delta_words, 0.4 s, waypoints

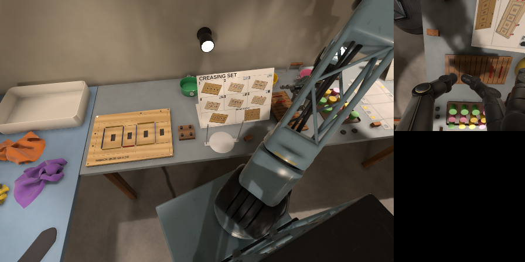R 512 743 653, -1 100 4, -18 -4 98, 6, tips 0 -16 176, 30 125 157, 0 13 178, -30 124 158. Base. Head -25 56. Camera 922, 0 83 55, 100 0 0

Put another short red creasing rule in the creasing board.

R right 39 down 111 away 45 ccw 1 close 1t500500500i500500500m500500500r500501500 B500500500
